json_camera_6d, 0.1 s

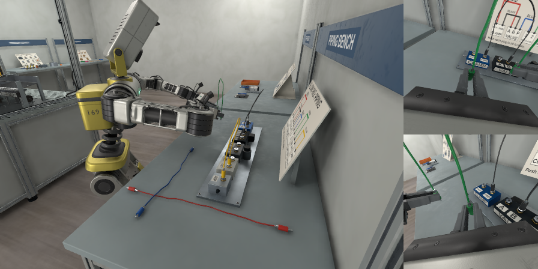R 96 -102 1098, 68 8 73, 69 28 -67, 12. L 82 -156 1221, 91 42 -4, -24 45 -86, 12. Base. Camera 497, -2 -91 -42
{"right": {"position": [0.096, -0.102, 1.098], "rotation": [0.260, -0.956, -0.133, 0.686, 0.280, -0.671], "gripper": 0.012}, "left": {"position": [0.082, -0.156, 1.221], "rotation": [0.342, -0.790, -0.508, -0.244, 0.447, -0.860], "gripper": 0.012}, "base": [0.000, 0.000, 0.000]}

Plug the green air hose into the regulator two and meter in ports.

{"right": {"position": [0.105, -0.108, 1.103], "rotation": [0.233, -0.955, -0.182, 0.680, 0.294, -0.672], "gripper": 0.000}, "left": {"position": [0.075, -0.152, 1.206], "rotation": [0.313, -0.833, -0.457, -0.202, 0.411, -0.889], "gripper": 0.000}, "base": [0.000, 0.000, 0.000]}
